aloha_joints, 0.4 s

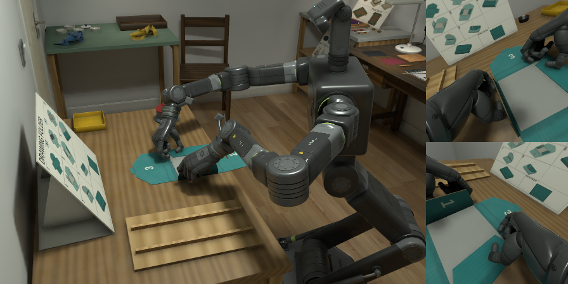R joints 84 8 -80 57 104 -59 -7, 556 97 6, -37 22 -90, 57 82 -4, 17, tips 17 24 106, 17 69 107, 6 44 74, -10 40 66, -22 39 60. L joints 90 64 -95 130 42 -70 104, 463 215 16, 12 -29 -95, -93 -38 -1, 18, tips 17 -24 107, 17 -70 108, 6 -44 74, -10 -40 66, -22 -39 60. Torso joints 232. Base. Camera 294 1321 783, 9 -86 -50, -99 -11 2
[1.572, 1.126, -1.652, 2.274, 0.736, -1.226, 1.812, 0.19, 0.017, -0.024, 0.107, 0.017, -0.070, 0.108, 0.006, -0.044, 0.074, -0.010, -0.040, 0.066, -0.022, -0.039, 0.060, 1.460, 0.141, -1.390, 0.991, 1.819, -1.025, -0.117, 0.18, 0.017, 0.024, 0.106, 0.017, 0.069, 0.107, 0.006, 0.044, 0.074, -0.010, 0.040, 0.066, -0.022, 0.039, 0.060, 0.232, 0.000, 0.000, 0.000]

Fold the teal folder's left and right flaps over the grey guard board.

[1.625, 1.213, -1.622, 2.113, 0.986, -0.895, 1.320, 0.18, 0.017, -0.025, 0.106, 0.017, -0.070, 0.107, 0.006, -0.044, 0.075, -0.010, -0.040, 0.066, -0.021, -0.039, 0.060, 1.458, 0.143, -1.389, 0.991, 1.819, -1.024, -0.120, 0.18, 0.016, 0.024, 0.107, 0.017, 0.069, 0.107, 0.006, 0.044, 0.074, -0.010, 0.040, 0.067, -0.021, 0.039, 0.060, 0.232, 0.000, 0.000, 0.000]
